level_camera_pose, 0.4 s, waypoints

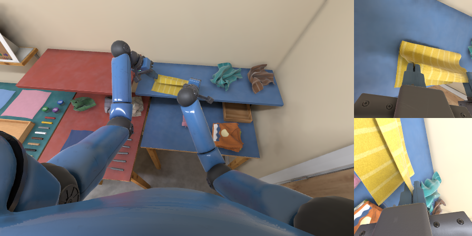R 99 571 537, 27 55 79, 18 -83 52, 6. L -117 567 601, 50 84 23, 86 -45 -22, 2. Base. Camera 1754, 0 86 52, 100 0 0
R525643384527555579518417552006 L471642400550584523586455478002 B500500500

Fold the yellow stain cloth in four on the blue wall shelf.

R523648379527556578518417553005 L469647394550584523586455478000
